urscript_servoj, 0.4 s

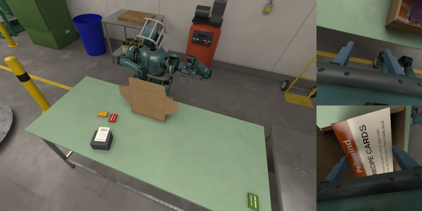R joints 112 -10 -92 52 -69 99 -26, 477 102 983, 0 0 -100, -100 0 0, 99. L joints 147 99 -95 131 106 -115 36, 277 396 1012, 37 1 -93, 0 -100 -1, 70. Torso joints 247. Base. Camera 1321 525 1857, -64 -22 -74, -36 93 2
servoj([1.9633, -0.1791, -1.6013, 0.9061, -1.2020, 1.7268, -0.4593]) # right
rq_move(25) # right
servoj([2.5612, 1.7276, -1.6647, 2.2928, 1.8463, -2.0104, 0.6251]) # left
rq_move(93) # left
set_torso([0.247])
set_base([0.000, 0.000, 0.0000])

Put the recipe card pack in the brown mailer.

servoj([1.9588, -0.2508, -1.6049, 0.8018, -1.2107, 1.7311, -0.4920]) # right
rq_move(48) # right
servoj([2.5614, 1.7287, -1.6647, 2.2925, 1.8467, -2.0099, 0.6241]) # left
set_base([0.000, 0.000, 0.0001])
